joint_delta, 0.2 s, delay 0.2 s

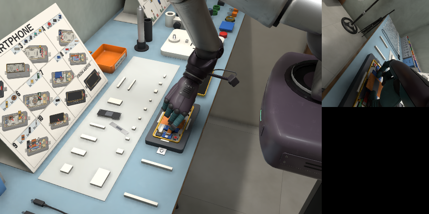R joints 6 74 -33 113 -84 -75 -29, 374 -87 19, 33 3 -94, 2 100 4, 21, tips 16 21 107, 17 71 108, 7 44 64, -10 41 58, -22 41 52. Torso joints 855. Camera 189 556 674, 25 -71 -66, -94 -34 1

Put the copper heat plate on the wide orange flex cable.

R500501500498500500501502t500498500i500502500m500500500r500500500l500500500
